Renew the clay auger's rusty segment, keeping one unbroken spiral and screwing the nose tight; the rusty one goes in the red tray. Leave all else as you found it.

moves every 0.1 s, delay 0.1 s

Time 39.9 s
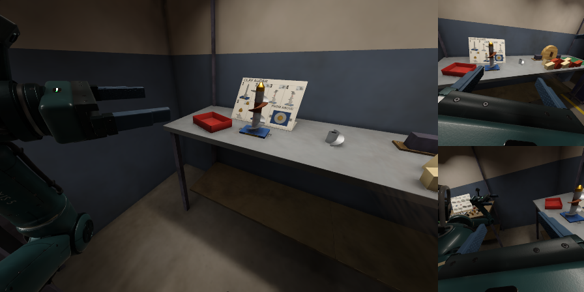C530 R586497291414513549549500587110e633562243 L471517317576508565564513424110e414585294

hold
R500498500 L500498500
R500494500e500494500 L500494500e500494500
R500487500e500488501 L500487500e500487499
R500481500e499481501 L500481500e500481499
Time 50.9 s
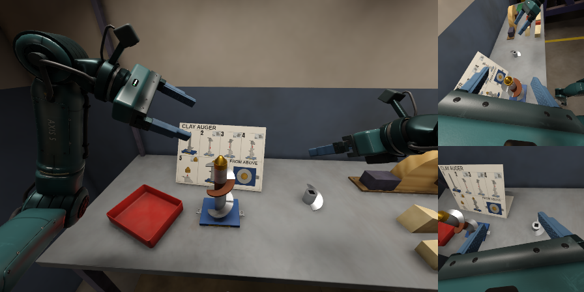C530 R577555337478564574596500529110e635545242 L486530327581554524497545411090e413568302

L509510508503512514500e500475506
L509509509503512515500e503472507
L509509509503512515500e503469506
L509509509503512515500e501466504
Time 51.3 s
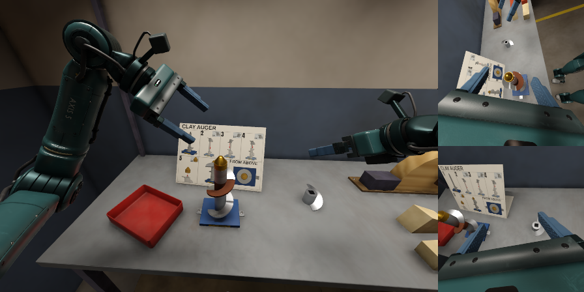C530 R577555337478564574596500529110e635545242 L490534330571569513471545415090e412557304

L508509509503512514500e504468504
Re500501500 L508509509503512514500e511472505
L509509509503512515500e515471505
L508509509503512515500e514469503
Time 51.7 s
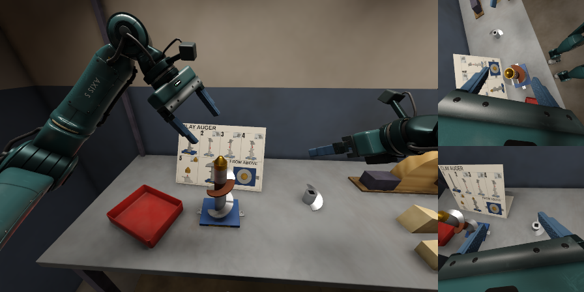C530 R577555337478564574596500529110e635545242 L493538334557582504448539424090e415544306

R500500500 L508509509503512514500e515469502
L507509510503512514500e516468500
L507508510503513515500e520468499
L508507510503512515500e524470499
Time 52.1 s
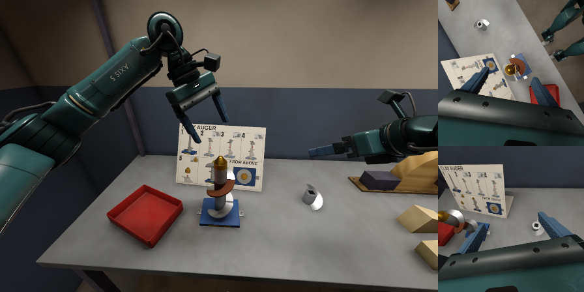C530 R577555337478564574596500529110e635545242 L497542338538592499428529437090e421531307

L508507510503512515500e526472498
L508508511503512514500e528476497
Re500498500 L507508511503512514500e530480497
L507511510503512514500e529485497
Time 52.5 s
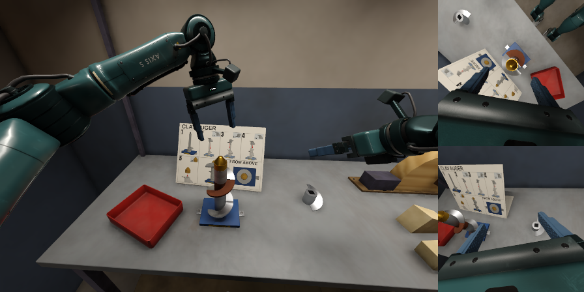C530 R577555337478564574596500529110e635545242 L500545342517598497413514453090e432519306

L506513509503510512500e525492499
L504517506502506508500
L502518503501503503500
L500513501501501501500
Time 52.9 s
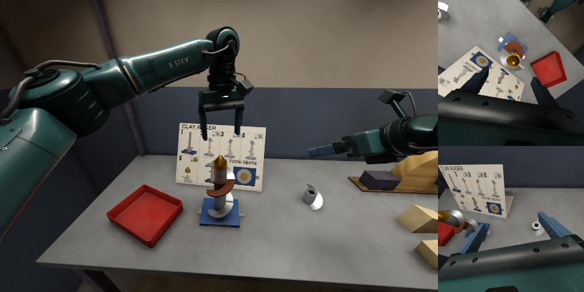C530 R577555337478564574596500529110e635544242 L502550346500600499406500466090e442516306

hold
hold
hold
L500500500
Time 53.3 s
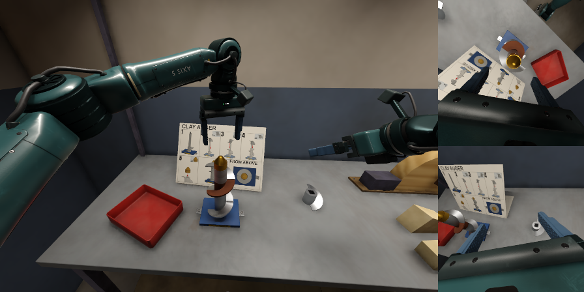C530 R577555337478564574596500529110e635544242 L502554346499600500406500467090e442517306

hold
hold
L499511496500500499472
L498522493500500499468
L497530494
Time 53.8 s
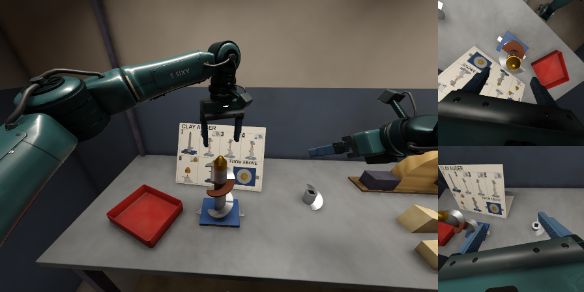C530 R577555337478564574596500529110e635544242 L502557345500600500406500467082e440518307

L498532496
L500533498499500500500
L500530500
L500523500
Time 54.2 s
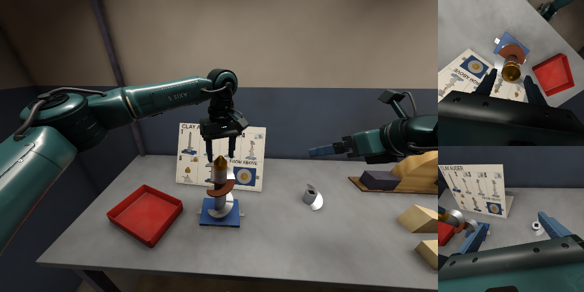C530 R577555337478564574596500529110e635544242 L502570343500600500406500467058e436524308

L500515500
L500507500
hold
hold
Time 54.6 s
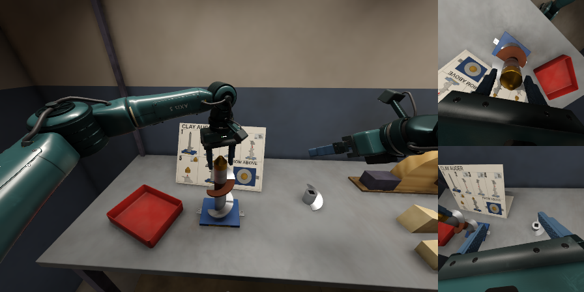C530 R577555337478564574596500529110e635544242 L502575343500600500406500467058e435528309

L500500500500500500471
hold
hold
hold
hold
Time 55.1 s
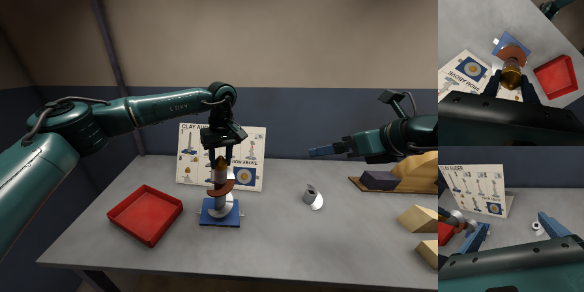C530 R577555337478564574596500529110e635544242 L502575343500600500406500466041e435528309

hold
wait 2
L500500500500483500500
L500500500500465500500
L500500500500453499500
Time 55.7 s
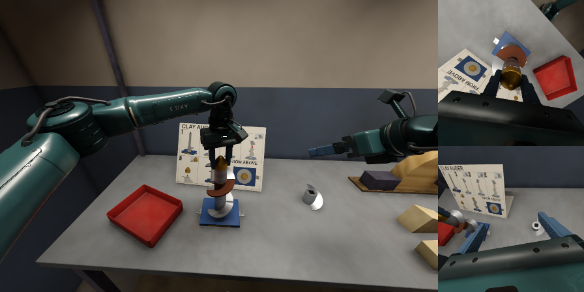C530 R577555337478564574596500529110e635544242 L502575343500600500409500459041e435528309

L500500500500449499500e499493498
L501500500501446499500
L501500500501446499500
L501500500501446499500
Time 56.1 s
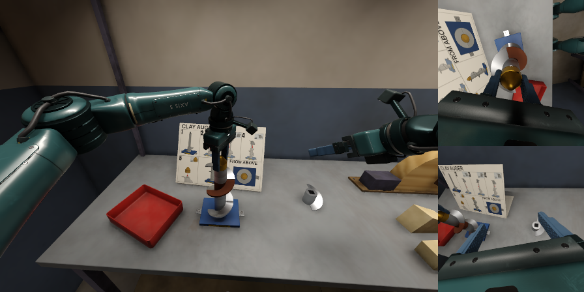C530 R577555337478564574596500529110e635544242 L501575343500600499458499409041e435525309

L500500500501446499500
L500500500501446499500
L500500500502446499500
L500500500502446499500e499491497
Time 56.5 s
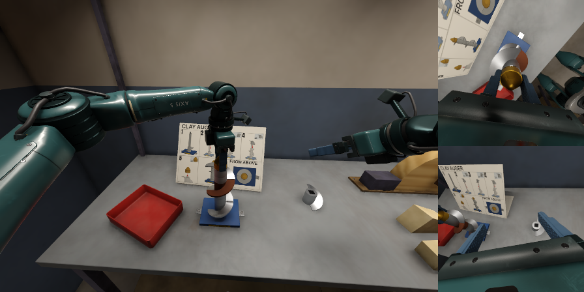C530 R577555337478564574596500529110e635544242 L501575343500600498534499406041e436523308

L500500500502446499500
L500500500502446499500
L500500500501446500500
L500500500501446500500
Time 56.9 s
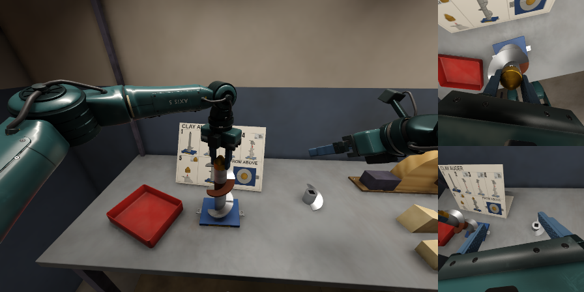C530 R577555337478564574596500529110e635544242 L502575343501600499590499457041e436520307

L500500500501446500500
L500500500501446500500e502489496
L500500500501446500500
L500500500501446499500
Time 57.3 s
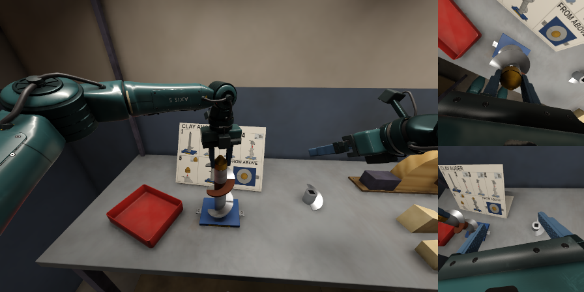C530 R577555337478564574596500529110e635544242 L502575343500600499595500532041e436517306

L500500500501446499500
L500500500501446499500
L500500500501448499500
L500500500501456499500
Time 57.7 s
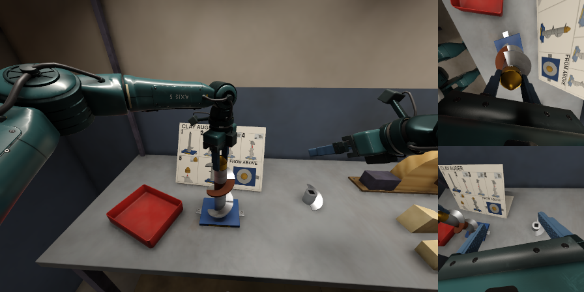C530 R577555337478564574596500529110e635544242 L502575343500600499545501589041e438513305

L500500500501468500500
L500500500501483500500
L500500500501494500500
hold
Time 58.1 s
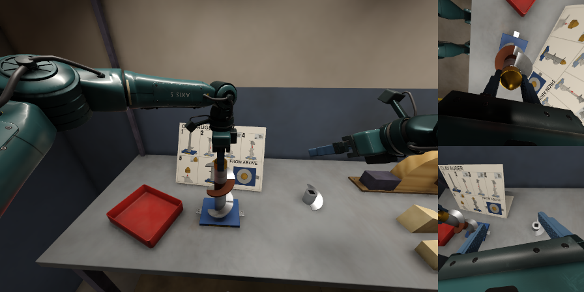C530 R577555337478564574596500529110e635544242 L502575343500600498499502600041e439511304

hold
L500500500501500500512
L500500500501504500500
L501500500501519500500
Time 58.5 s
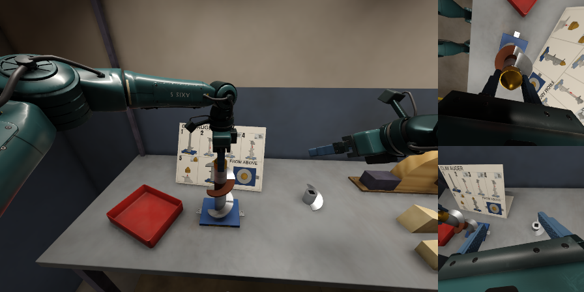C530 R577555337478564574596500529110e635544242 L502575343500600498498502600044e439511304

L501500500501536500500
L500500500501548500500
L499500500500554500500
L500500500500557501500e498507503
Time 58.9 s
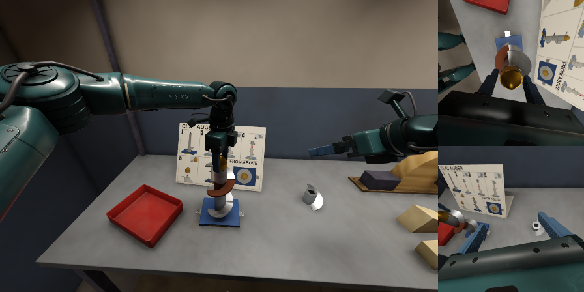C530 R577555337478564574596500529110e635544242 L502575343501600500550500587053e437513305

L500500500500557501500
L501500500500557501500
L500501500500557501500
L500500500500558501500
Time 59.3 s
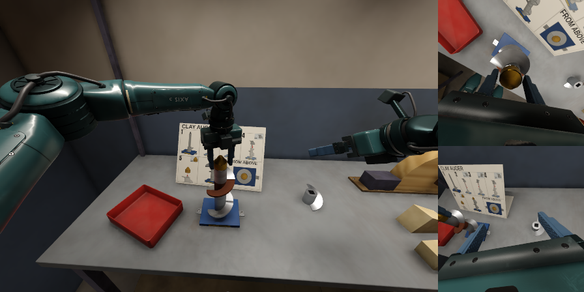C530 R577555337478564574596500529110e635544242 L502575343500600500597500522053e436517306

L500500500500558500500
L500500500500557500500
L500500500500557501500
L500500500500557501500
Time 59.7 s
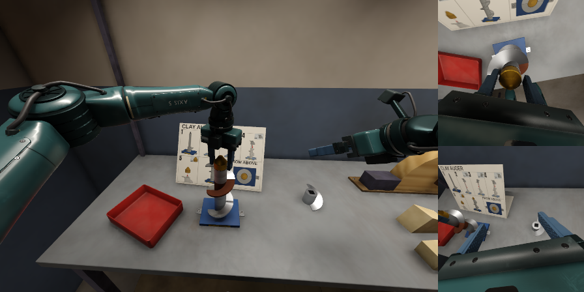C530 R577555337478564574596500529110e635544242 L502575343501600500582499443053e435521307

L501500500500557501500e502504502
L500501500500557501500
L500500500500557501500
L500500500499557501500
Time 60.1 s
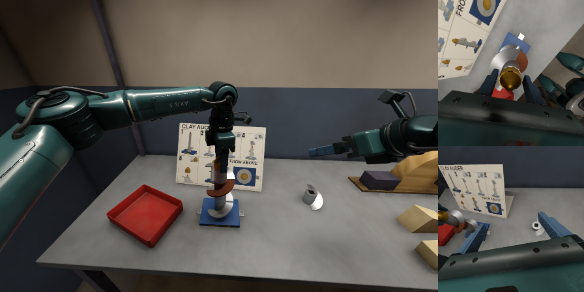C530 R577555337478564574596500529110e635544242 L502575343500600500515500401053e435523308

L500500500499557501500
L500500500500558501500
L500500500500558500500
L500500500499557500500
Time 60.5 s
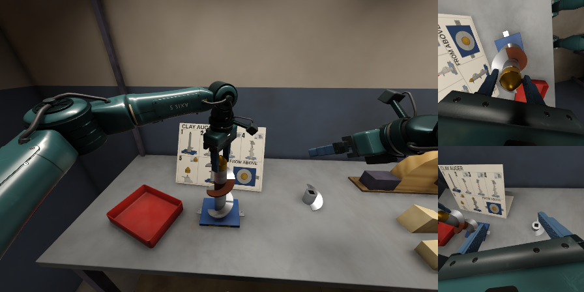C530 R577555337478564574596500529110e635544242 L502575343500600500437500422053e435526309

L500500500500557501500
L500500500500557501500
L500500499500557501500e500500500
L500500500500557501500
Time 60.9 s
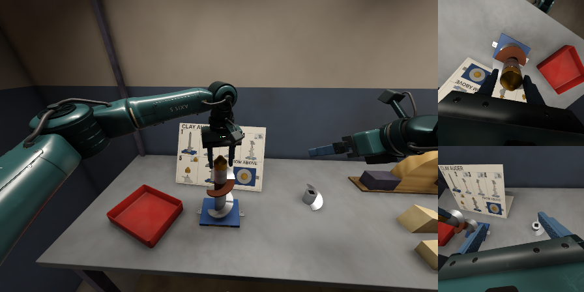C530 R577555337478564574596500529110e635544242 L502575343500600500400500493053e435529309

L500500500500556501500
L501501500499546500500
L500500500500533500482
L500500500500518500500
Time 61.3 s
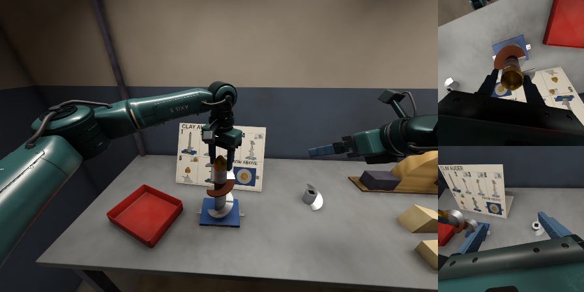C530 R577555337478564574596500529110e635544242 L502575343501600499420501561053e435529310

L500500500500507501500
hold
L501500499500497500500
L501500499500482500500
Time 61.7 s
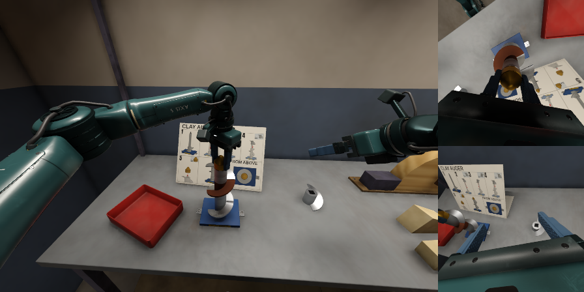C530 R577555337478564574596500529110e635544242 L502575343500600500427501569041e435530310

L501500499500464500493
L501500499500451500504
L501500499500445499500
L501500499501442499500
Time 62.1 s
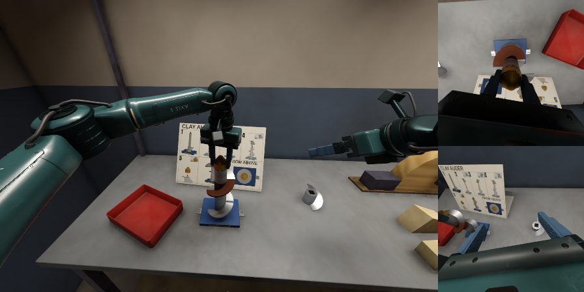C530 R577555337478564574596500529110e635544242 L502575343500600499403500523041e435529309

L501500499501442499500
L501500499500442499500e499493498
L501500499500442499500
L501500499500442499500
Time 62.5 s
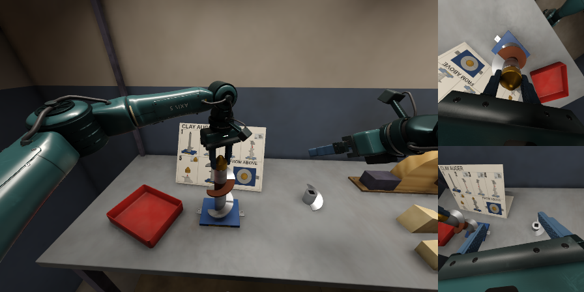C530 R577555337478564574596500529110e635544242 L502575343500600500417500444041e435527309

L501500499501442499500
L501500499501442499500
L501500500501442498500
L501500500501442498500
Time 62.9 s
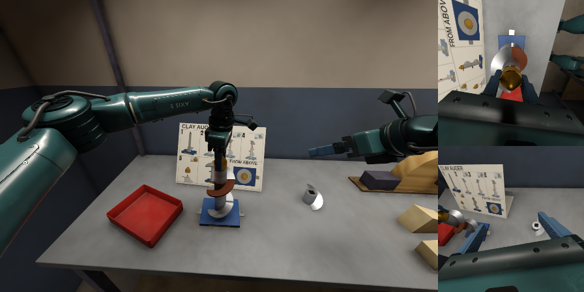C530 R577555337478564574596500529110e635544242 L502575343499600499485499401041e436525308

L501500500501441499500e499491497
L501500499501442499500
L501500499501442499500
L501500499501443500500
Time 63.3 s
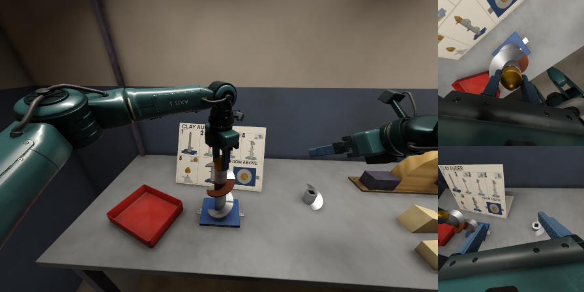C530 R577555337478564574596500529110e635544242 L502575343500600499563499423041e436522308

L501500499501443500500
L501500499501443500500
L501500499501442500500
L501500499501442500500e501488495
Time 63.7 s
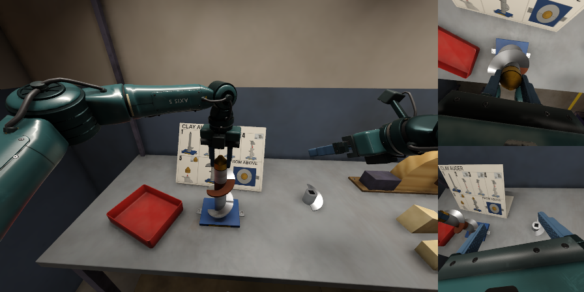C530 R577555337478564574596500529110e635544242 L502575343500600499600500494041e436520307

L501500499501443500500
L501500499500443499500
L501500499500443499500
L501500499501442499500
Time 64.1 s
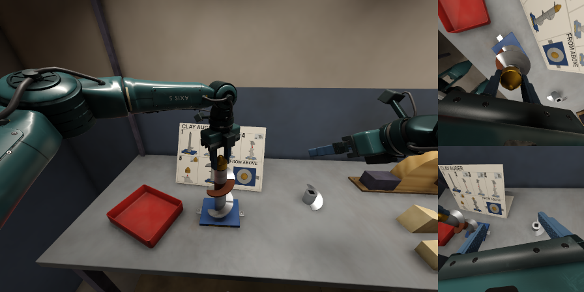C530 R577555337478564574596500529110e635544242 L502575343500600499572500569041e437515305

L501500500501444499500
L501500500501454499500
L501500500501467499500
L501500500501482499500
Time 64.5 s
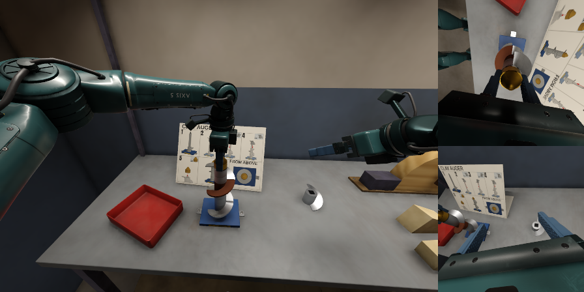C530 R577555337478564574596500529110e635544242 L502575343500600499508501600041e438512304

L501500500501493499500
hold
hold
L501500500501501499511
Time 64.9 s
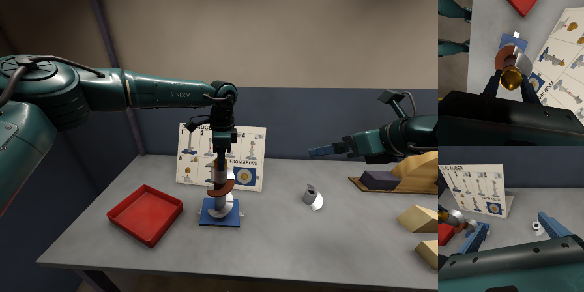C530 R577555337478564574596500529110e635544242 L502575343500600499497501600041e439511304

L501500500501504499500
L500500500501519500500
L499500500500536500500
L500500500500549501500
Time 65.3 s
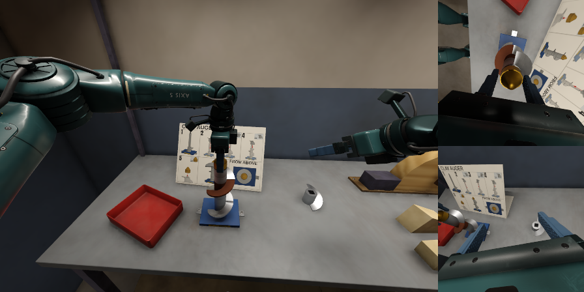C530 R577555337478564574596500529110e635544242 L502575343500600500515500599052e438512304

L500500501500555501500
L500500500500557501500e498506502
L500500500500557500500
L500500500500557500500
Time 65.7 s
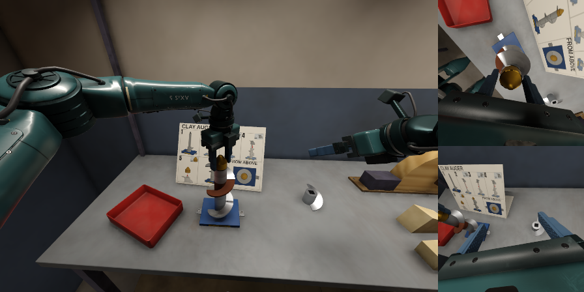C530 R577555337478564574596500529110e635544242 L502574343500600500581500559052e437515305

L500500500500557501500
L500500500500557501500
L500500500500557501500
L500500500500557501500
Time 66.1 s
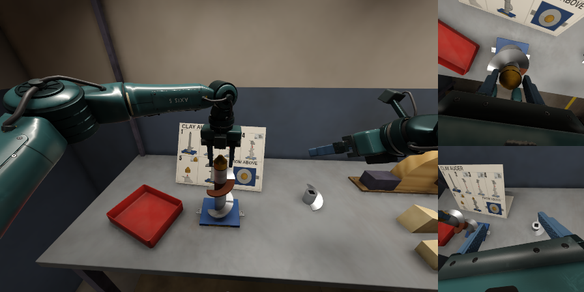C530 R577555337478564574596500529110e635544242 L502574343500600500598500481052e436519307

L500500500499557501500
L500501500499557501500
L501500500500558500500
L500500500500558500500
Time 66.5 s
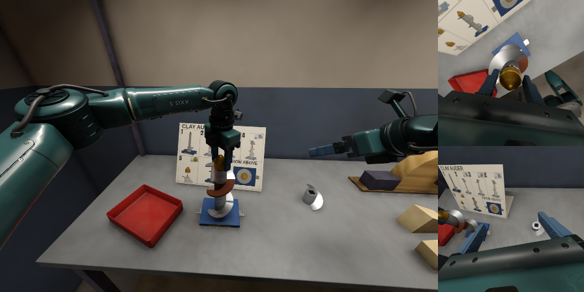C530 R577555337478564574596500529110e635544242 L502574343500600500562500421052e436522308

L500500500500557500500e499503501
L500501500500557501500
L500500500500557501500
L500500500500557501500
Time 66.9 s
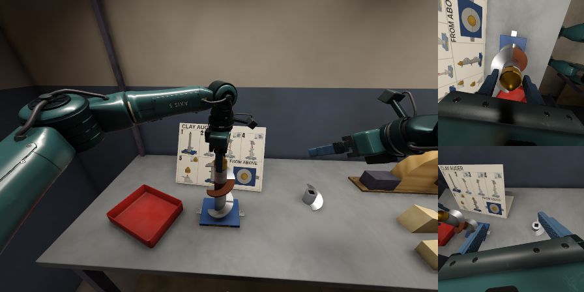C530 R577555337478564574596500529110e635544242 L502575343500600500474500404052e435524308

L500500500500557501500
L500500500499557501500
L500500500499557501500
L500500500500558501500
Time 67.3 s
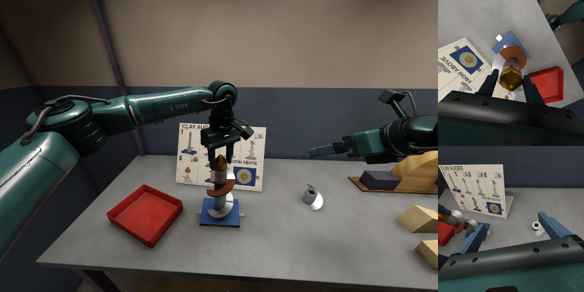C530 R577555337478564574596500529110e635544242 L502574343500600500411500454052e435527309

L500500499500558500500
L500500500500557500500
L500500500500555501500
L500500500500546501500
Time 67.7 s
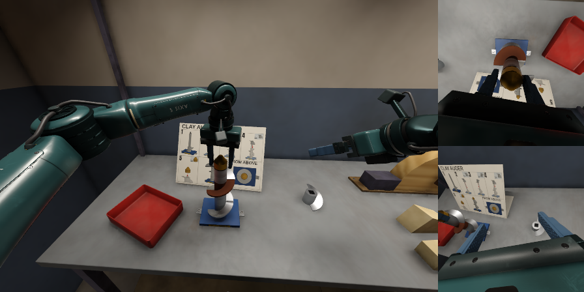C530 R577555337478564574596500529110e635544242 L502574343501600500406501534052e435529310

L501500500500534501482
L500500500500518500500
L500500500500507500500
hold
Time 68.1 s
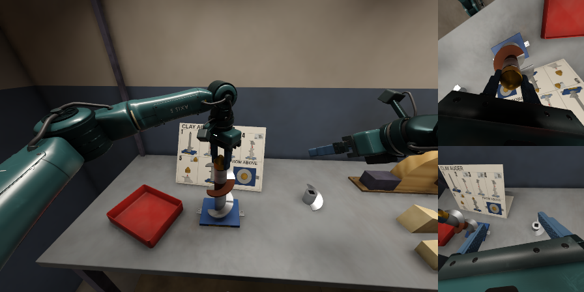C530 R577555337478564574596500529110e635544242 L502574343501600500427500569041e435530310

L501500499500497500500
L501500499500481500500e500495499
L501500499500464500504
L501500499500451500500
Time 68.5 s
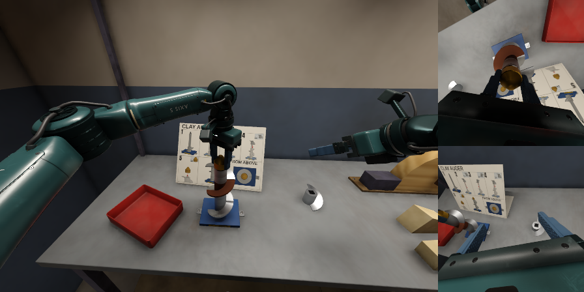C530 R577555337478564574596500529110e635544242 L502575343500600500417500556041e435530310

L501500499500445499500
L501500499500443499500
L501500499500442499500
L501500499500442499500
